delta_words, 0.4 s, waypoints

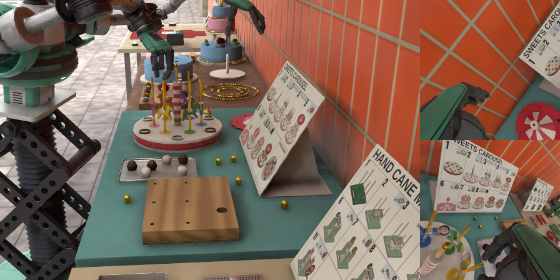R -147 374 1513, 0 100 -1, 74 0 -67, 21, tips 13 20 124, 21 55 126, 7 57 125, -10 40 66, -22 39 59. L 117 276 1723, 11 99 8, -96 9 25, 96, tips 15 12 123, 21 -106 124, 4 -106 125, -13 -107 122, -28 -104 102. Base. Camera 573, 0 37 93, 100 1 0

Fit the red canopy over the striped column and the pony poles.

R right 0t500500500i500500500m500500500r500500500l501500500 L left 20 down 6 near 8 tipnear 4 ccw 3 tipleft 6t500500500i500500500m500500500l500500500 B500500499
